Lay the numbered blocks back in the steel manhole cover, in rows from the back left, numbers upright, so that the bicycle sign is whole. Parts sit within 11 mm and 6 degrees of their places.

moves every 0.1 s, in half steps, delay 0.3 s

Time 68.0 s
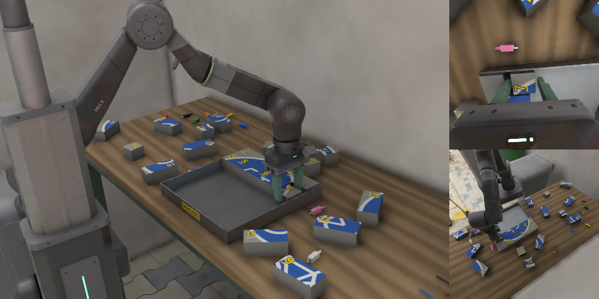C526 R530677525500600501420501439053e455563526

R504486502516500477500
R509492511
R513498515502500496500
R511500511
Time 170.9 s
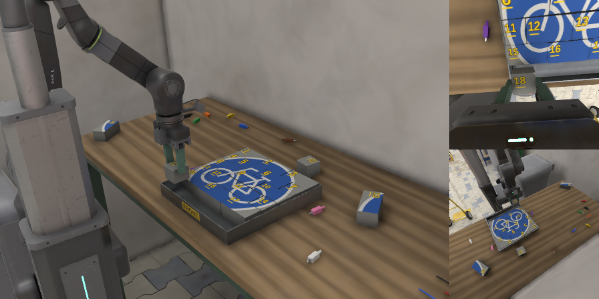C526 R457664544499600500560500420048e401534525

R496506498
R496516496
R496530498
R496540500500500498500
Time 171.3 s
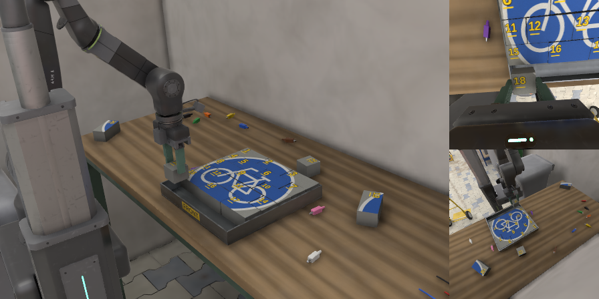C526 R457665544499600500560500420048e402534526

R496542502
R498536502
R498526500
R498518500500500500510
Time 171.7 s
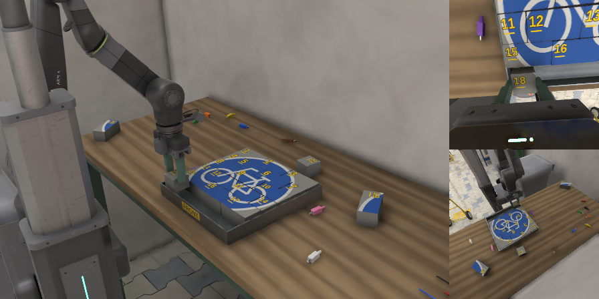C526 R457673544500600500561500420048e408536530

R498508500500500500505
hold
hold
hold
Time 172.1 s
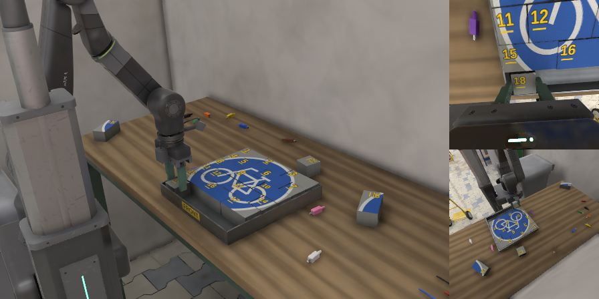C526 R457677544500600500560500420048e412538533

hold
R496498500502500502500
R496494500511500509500
R496488502521500516500
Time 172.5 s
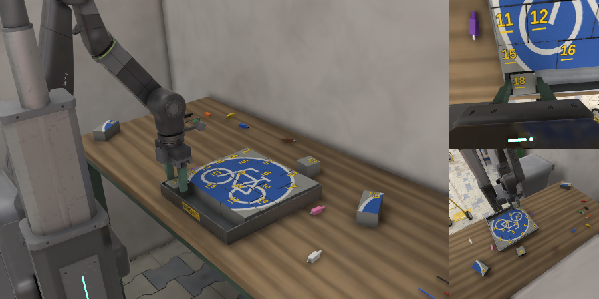C526 R457677544500600500560500420053e412538533

R496484504525500516500
R495486508521500516500
R491492513513500509500
R484498519
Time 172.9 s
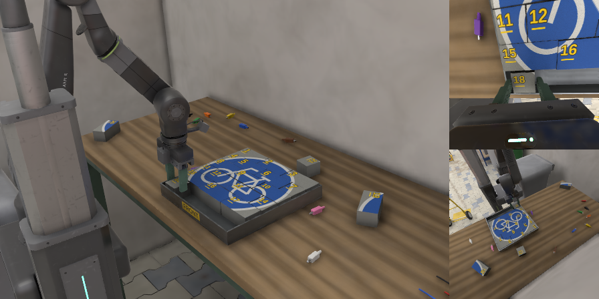C526 R457676544491599512560516421053e414538529

R485498515
hold
hold
R498484502
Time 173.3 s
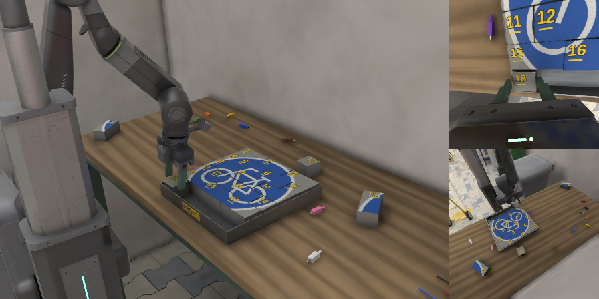C526 R455674547487598518559522422054e414538528

R502468498500500500540
R519462494499506494540
R543466486495512487540
R572472479494518483540
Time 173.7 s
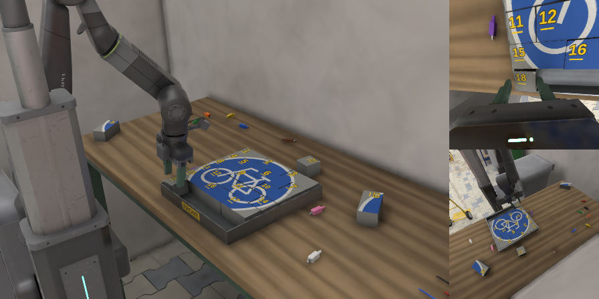C526 R455671547487598518559522422053e411537527

R595480473492522483527
R612488466492526483500
R620492463492530483500
R620496461489532485500
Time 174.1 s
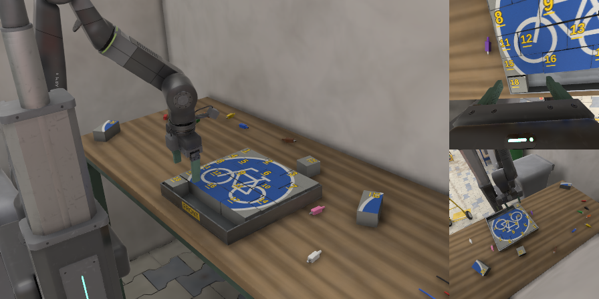C526 R470665542499599514550513415093e411536525

R620498461489530485500
R620500463493530489500
R618500465496530496500
R618500465498528498500
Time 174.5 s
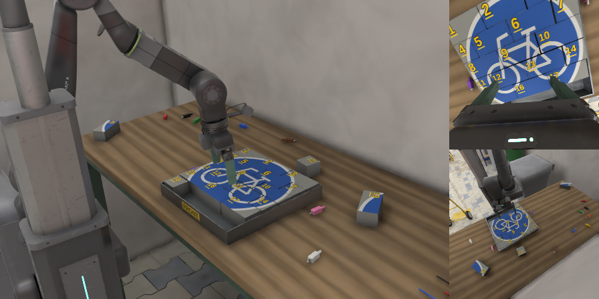C526 R497664534512599506531502405110e424541525

R616500463500528498500
R616498463500530498500
R616498465500530498500
R616500467498528498500
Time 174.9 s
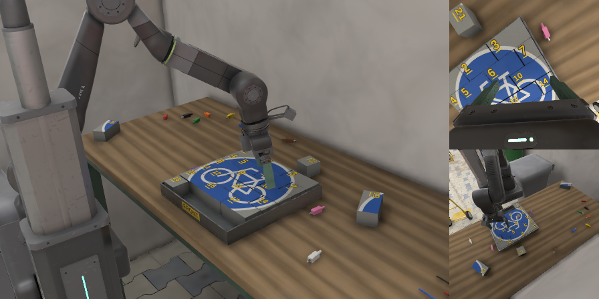C526 R527665525514599501506500400110e441551525

R616500465498528500500
R614502464500528500500
R614506464500528498500
R605506470500526496500
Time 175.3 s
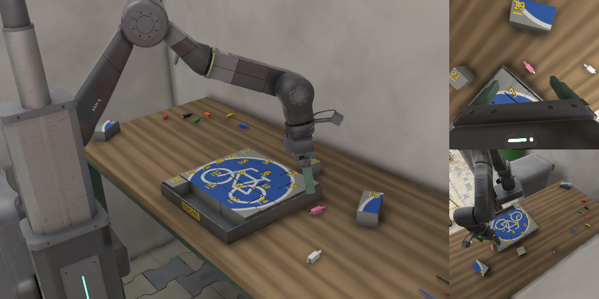C526 R550665518514599498487500401110e458565523

R591508474500524498500
R566506480500518498500
R543504486498510498500
R521498494
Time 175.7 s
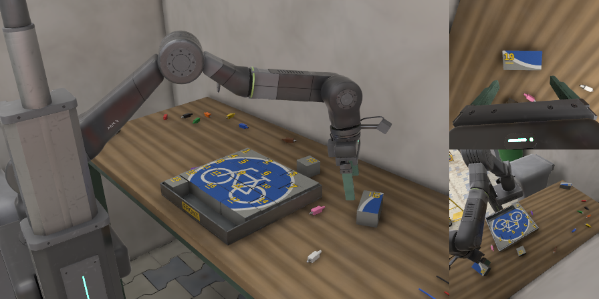C526 R575667510513599495465500406110e474588521

R504498500500502498500
hold
hold
hold
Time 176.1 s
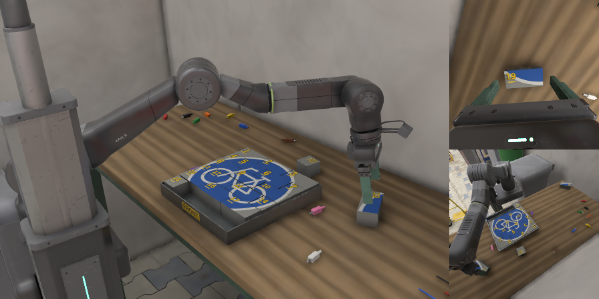C526 R579668509513599494462500407110e479597520

hold
hold
R496496502
hold
R496498502
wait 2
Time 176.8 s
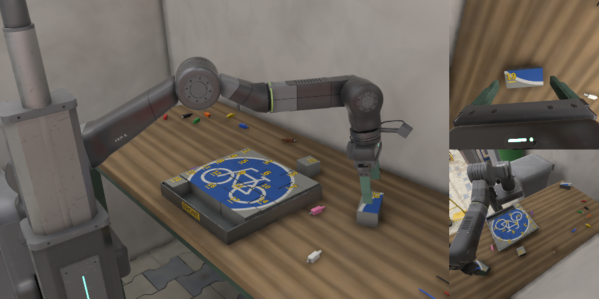C526 R579667509514599494462500408110e479597520

R496516502
R496536502
R496546502
R496542502500498500460
R496528502500498500460
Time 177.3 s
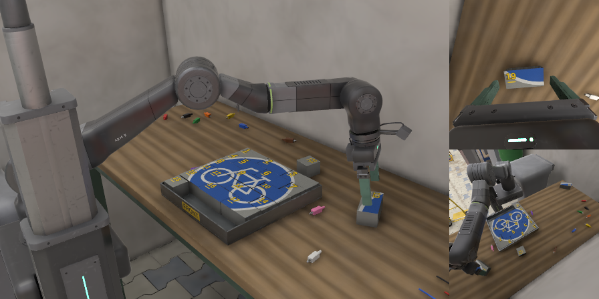C526 R579671509514599494462500408110e479598520

R498512502500500498460
R498502500
hold
R498498500500500500460
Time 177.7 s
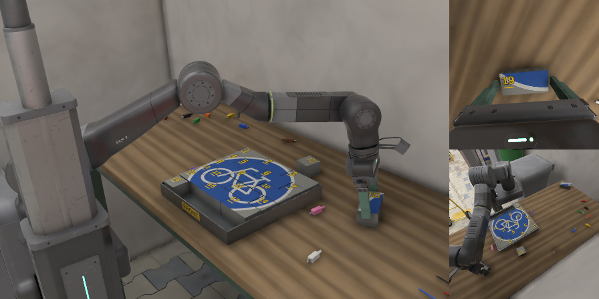C526 R579678510514599494463500407110e480599521

R496498500500500500490
R496498500500500500490
R496498500500500500490
hold
